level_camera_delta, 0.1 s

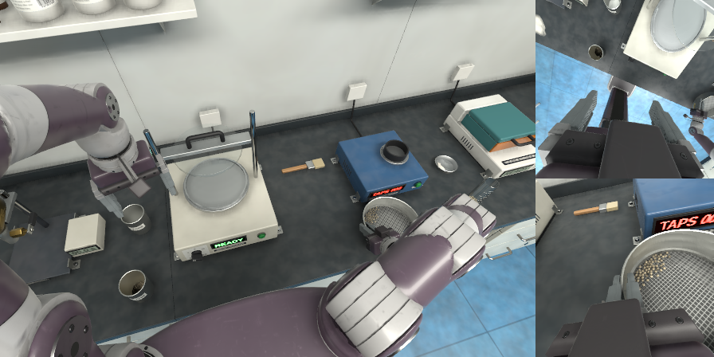R 341 917 452, -27 57 78, 94 0 33, 11. L -243 480 301, 0 100 0, 87 0 49, 94. Camera 961, 0 81 59, 100 0 0

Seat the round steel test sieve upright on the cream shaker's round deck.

R497472496501498499489 L500500500
